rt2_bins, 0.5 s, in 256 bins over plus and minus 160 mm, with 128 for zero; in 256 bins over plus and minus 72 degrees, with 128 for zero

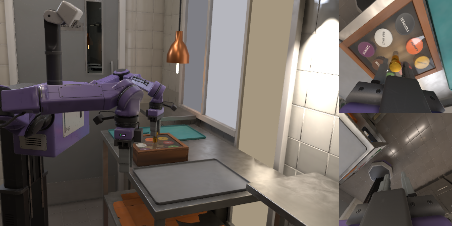R 454 -354 197, 0 0 -100, 6 -100 0, 32. L 421 276 115, 0 0 -100, 18 98 0, 40. Base. Camera 695 -1203 561, -14 97 -22, 99 15 4

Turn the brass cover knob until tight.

0 128 128 128 128 128 128 168 128 128 128 128 128 232 145 128 128 128
